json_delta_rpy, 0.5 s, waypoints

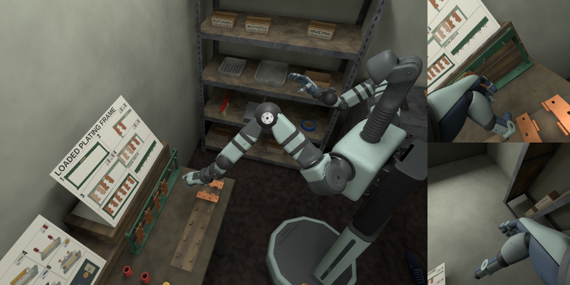R 479 -177 335, 38 91 17, 83 -41 37, 81, tips 13 -10 103, 18 89 104, 3 90 105, -11 90 102. L 503 454 95, 15 -9 -98, -78 -62 -6, 32, tips 13 -8 91, 13 -70 92, 5 -36 62, -8 -34 55. Base. Camera -70 869 1103, 50 -47 -73, -68 -73 -1

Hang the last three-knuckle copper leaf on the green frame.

{"right": {"position": {"x": 0.6, "y": -0.1, "z": -0.4}, "rotation": {"roll": -0.2, "pitch": 0.1, "yaw": 0.0}}, "left": {"position": {"x": -8.1, "y": -53.3, "z": -15.0}, "rotation": {"roll": -0.9, "pitch": 11.8, "yaw": -52.8}, "grip": 0.41, "thumb": {"thumb_x": 0.2, "thumb_y": 0.7, "thumb_z": 0.7}, "index": {"index_x": 0.2, "index_y": -0.1, "index_z": 0.0}, "middle": {"middle_x": 0.0, "middle_y": 0.0, "middle_z": -0.5}, "ring": {"ring_x": 0.0, "ring_y": -0.1, "ring_z": -0.3}}, "base": {"forward": 0.0, "left": 0.2, "turn_left": 0.0}}
